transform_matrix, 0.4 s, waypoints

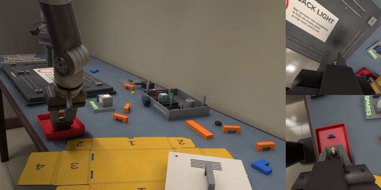R 343 -14 34, 0 48 -88, 100 1 0, 36. L 403 336 116, 0 0 -100, 45 -89 0, 26. Base. Camera 163 -751 360, 49 82 -31, 87 -49 6
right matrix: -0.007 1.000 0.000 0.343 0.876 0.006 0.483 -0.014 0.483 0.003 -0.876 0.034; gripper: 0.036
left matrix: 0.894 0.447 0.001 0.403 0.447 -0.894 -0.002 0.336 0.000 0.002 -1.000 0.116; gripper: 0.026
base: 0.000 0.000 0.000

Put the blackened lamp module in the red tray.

right matrix: -0.008 1.000 0.001 0.343 0.880 0.006 0.475 -0.013 0.475 0.004 -0.880 0.030; gripper: 0.050
left matrix: 0.894 0.447 0.000 0.404 0.447 -0.894 -0.002 0.336 -0.001 0.002 -1.000 0.116
